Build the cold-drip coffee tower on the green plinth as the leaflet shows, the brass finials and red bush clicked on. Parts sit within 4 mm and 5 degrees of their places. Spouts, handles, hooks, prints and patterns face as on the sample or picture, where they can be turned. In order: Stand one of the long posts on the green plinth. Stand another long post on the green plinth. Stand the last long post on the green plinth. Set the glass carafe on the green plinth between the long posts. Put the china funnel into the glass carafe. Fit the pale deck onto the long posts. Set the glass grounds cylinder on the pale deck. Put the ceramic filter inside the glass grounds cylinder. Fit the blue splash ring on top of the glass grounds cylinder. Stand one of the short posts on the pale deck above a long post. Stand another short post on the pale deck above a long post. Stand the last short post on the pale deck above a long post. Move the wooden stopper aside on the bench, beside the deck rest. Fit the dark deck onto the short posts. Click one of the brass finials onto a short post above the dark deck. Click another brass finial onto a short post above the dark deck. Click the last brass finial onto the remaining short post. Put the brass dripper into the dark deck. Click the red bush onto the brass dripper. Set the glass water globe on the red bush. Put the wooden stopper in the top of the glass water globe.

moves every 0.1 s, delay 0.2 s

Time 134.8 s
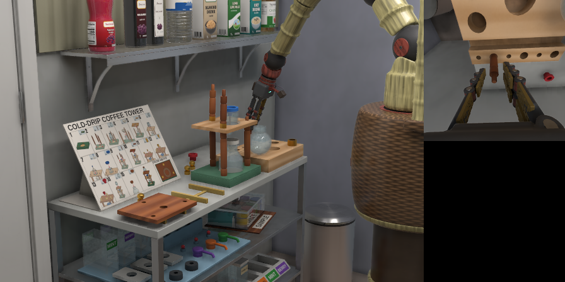C514 R538635869471594519445500417040e598491796

R492527505
R493525504501500500500
R495518503501500500473
R498508501
R500502499
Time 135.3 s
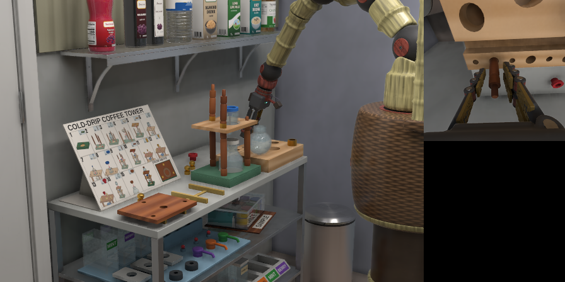C514 R534647871472594519445500417040e595501800

R500498499
hold
hold
hold
hold
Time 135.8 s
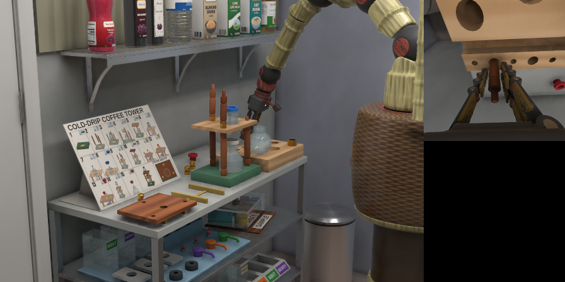C514 R534649871472594519445500417025e594504801

hold
hold
hold
R502498499
hold
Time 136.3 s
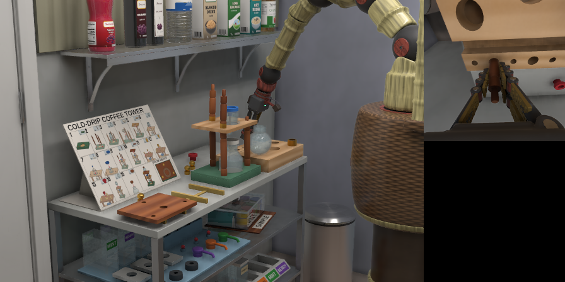C514 R534649871472594519445500417021e594504801

hold
hold
R501491498
R501484498
R500474498
R500468496
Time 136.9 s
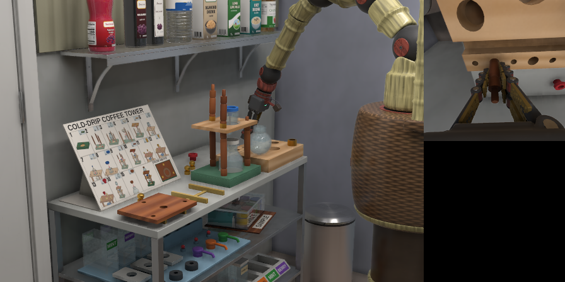C514 R534648871472594519445500417021e594503801

R500462487500502500500
R499460476500504499500
R498461464500505499500
R496463457499505499500
R496466453499506500500
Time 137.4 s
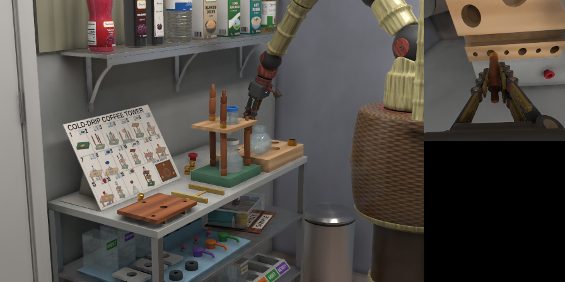C514 R534633867472594520442501418021e596490794

R496467453499506500500
R496468452499506499500
R497468452499506499500
R497468452499506499500
R497470451499506500500
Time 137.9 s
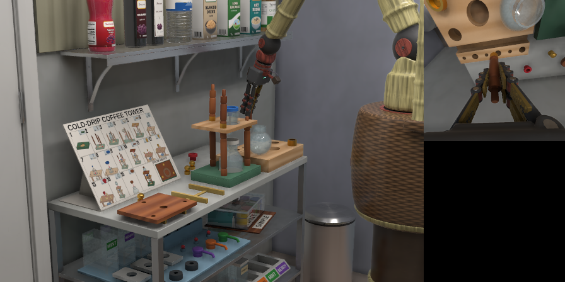C514 R532616845475594523434501424021e597471777

R496471450499506500500
R497472449499506500500
R497473450500506500500
R497475450500507500500
R497482451500506500500
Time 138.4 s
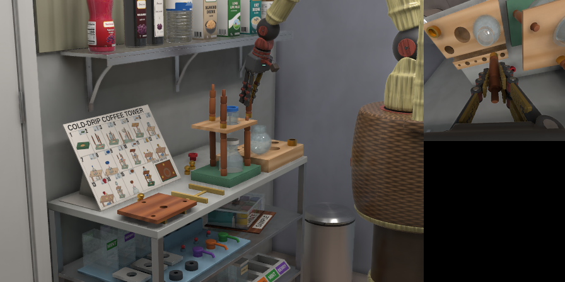C514 R529601820477594525427500432021e602458758

R496488455499506500500
R497496467499504500500
R498499479499503500500
R500501491
hold
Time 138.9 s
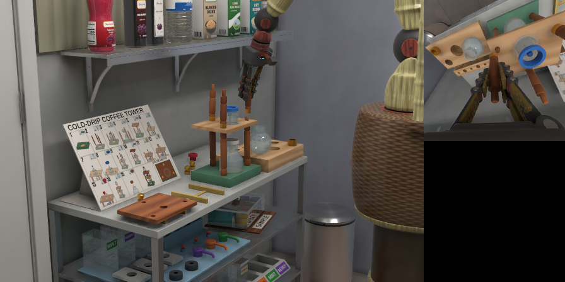C514 R527593797480594528420501440021e606452744

hold
hold
hold
hold
hold
R502499501
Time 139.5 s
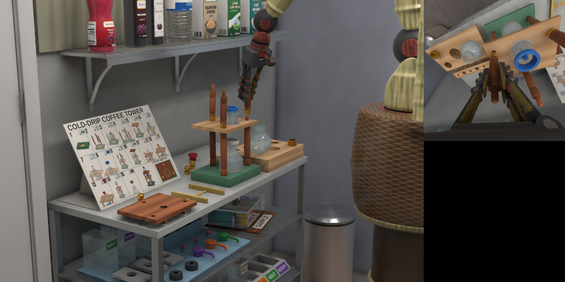C514 R527594795480594528419500441021e606452743

hold
hold
hold
R501500500501500501500
R500502501
R501504500501500501500
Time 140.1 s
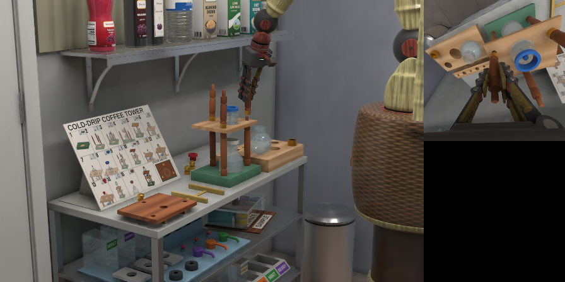C514 R527594795480594528419500441021e606452743

R501505501
R501507500
R501508500
R502508500
hold
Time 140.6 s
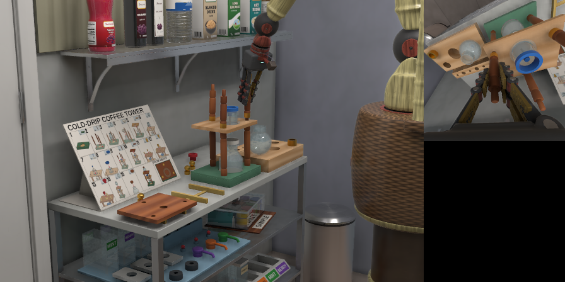C514 R527596795479593529419500441021e605453743

hold
R503511500
R504514500
R505519499
R505523499
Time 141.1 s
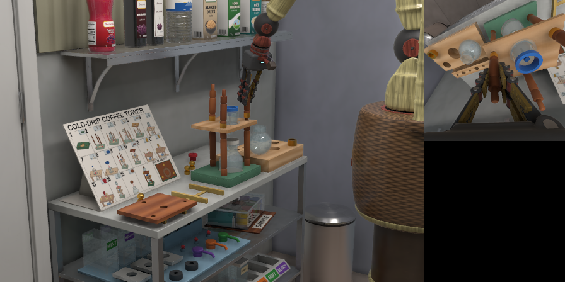C514 R527596795478593529419500441021e604454743

R506523499
R506521499
R506518499
hold
R506513499
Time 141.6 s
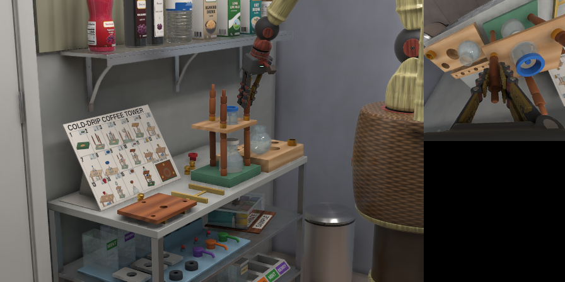C514 R527599795478593530419500441021e603455744

R505509499
R505508499
hold
hold
hold
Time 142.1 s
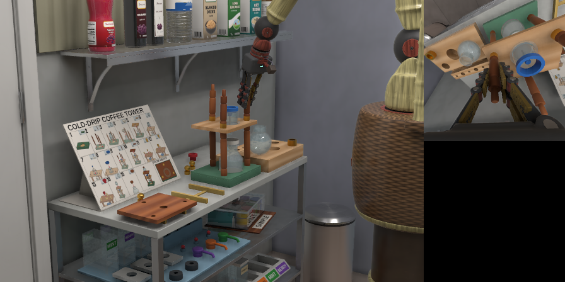C514 R527599795478593529419500441021e603455744

R505503499499500499518
R505500499
R504499500
hold
hold
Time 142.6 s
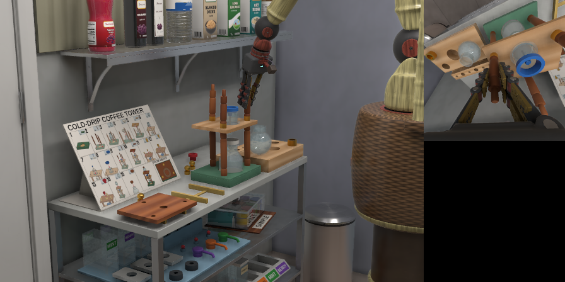C514 R527599795479593529419500441023e604455744

hold
hold
hold
R503492498
R505484496
R507469491
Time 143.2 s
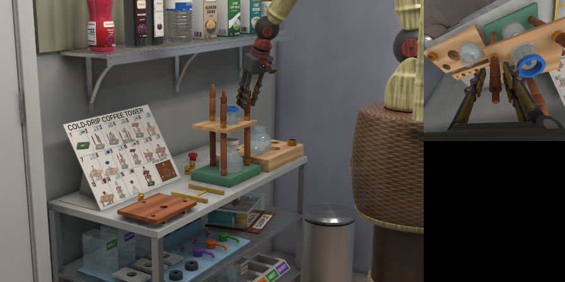C514 R527599795479593529419500441039e604454744

R508458488
R507449486500498500500
R504446487500497500500
R495448491500495500500
R486456496501492500500
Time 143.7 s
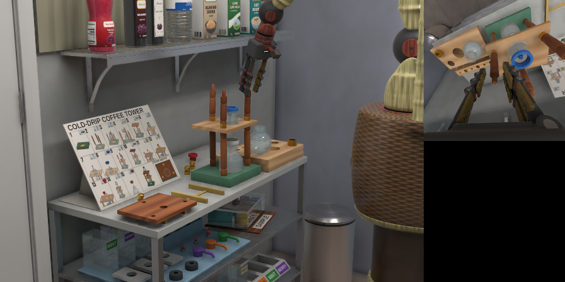C514 R530583790478593529420500440039e615446737

R474473505501489501500
R467490515502486502527
R463508525502483503500
R464520531502481503500
R472529535503480504500
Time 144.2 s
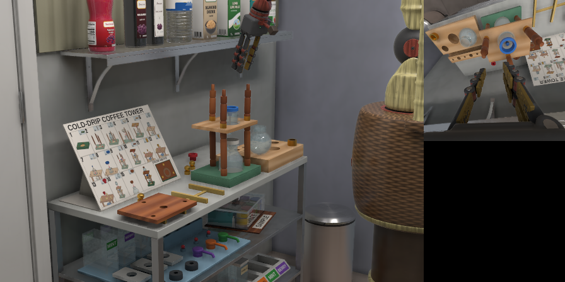C514 R521566790473592527430500428039e619443735

R479533535503480505500
R486535533503481506500
R488535530502481505500
R486536525502481505500
R482537519502480505500
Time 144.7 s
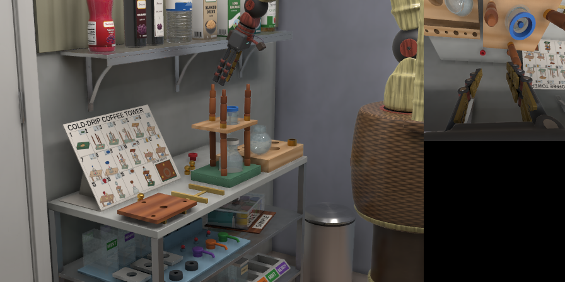C514 R506581806460590519458500409060e604452749

R478538512502480505500
R474537506501480505500
R471538501500480504500
R468540498500480504500
R467542494500480503500
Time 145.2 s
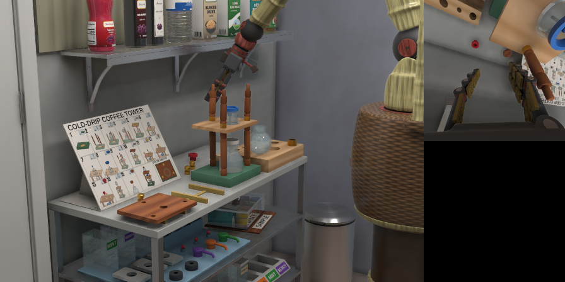C514 R496600815450586505492500400066e594471763

R467545491500480502500
R468545489501481501500
R469546488501482501500
R469546487501482500500
R470547487501483500500
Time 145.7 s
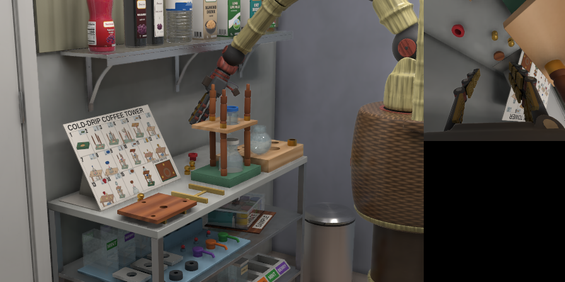C514 R479623813449585486526500404066e579495773

R471544488501484499500
R475540489501485499500
R481529491501489499500
R488519493501493500500
R494507497
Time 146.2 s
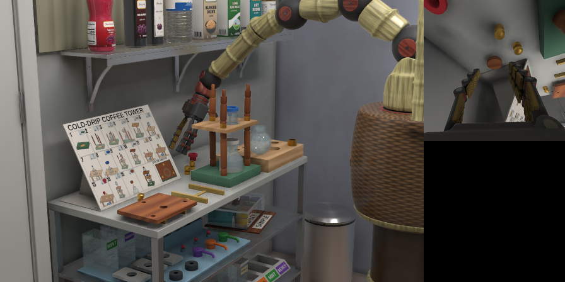C514 R464646807458586473554500416066e565524778

hold
hold
R502498500500500500500
hold
hold
